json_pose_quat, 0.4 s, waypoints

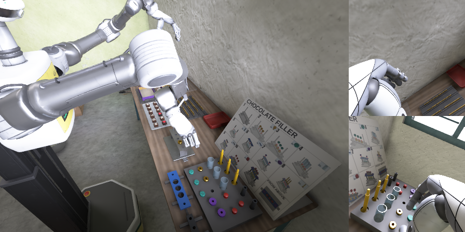R 599 -224 155, 26 -11 -96, 8 -99 14, 18, tips 16 26 122, 18 75 124, 7 47 80, -11 43 71. L 656 251 472, 0 0 -100, -100 0 0, 104, tips 9 10 133, 25 -112 135, 6 -113 135, -11 -113 131. Base. Camera 371 -698 697, 24 76 -60, 94 -33 -4
{"right": {"position": [0.599, -0.224, 0.155], "rotation": [0.062, 0.989, 0.046, 0.127], "gripper": 0.018, "thumb": [0.016, 0.026, 0.122], "index": [0.018, 0.075, 0.124], "middle": [0.007, 0.047, 0.080], "ring": [-0.011, 0.043, 0.071]}, "left": {"position": [0.656, 0.251, 0.472], "rotation": [0.001, 0.707, -0.707, -0.001], "gripper": 0.104, "thumb": [0.009, 0.010, 0.133], "index": [0.025, -0.112, 0.135], "middle": [0.006, -0.113, 0.135], "ring": [-0.011, -0.113, 0.131]}, "base": [0.000, 0.000, 0.000]}

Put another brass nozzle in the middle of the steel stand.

{"right": {"position": [0.610, -0.292, 0.105], "rotation": [0.041, 0.974, 0.221, -0.004], "thumb": [0.015, 0.027, 0.122], "ring": [-0.011, 0.044, 0.070]}, "left": {"position": [0.656, 0.250, 0.472]}}
